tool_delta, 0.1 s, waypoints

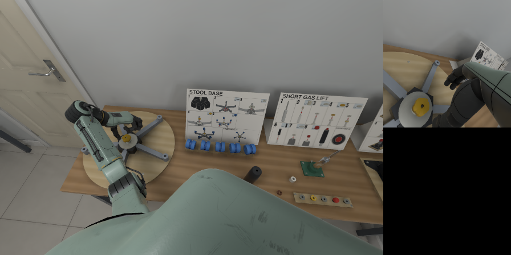R -315 709 484, 6 100 -8, 78 1 63, 82, tips 19 2 149, 30 103 150, 8 104 150, -13 48 80. Base. Head -61 54. Camera 1625, 0 81 58, 100 0 0

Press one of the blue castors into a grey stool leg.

R485513504498493484490t500509500i500497500m500496500r500500499 B500500500 E502500
